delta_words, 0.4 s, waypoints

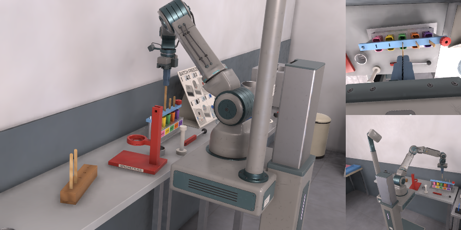R 2 456 1945, 1 100 2, 44 -2 90, 1. Base. Camera 701, 2 30 95, 100 -7 0

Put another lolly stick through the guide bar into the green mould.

R down 40 tipaway 0 close 1
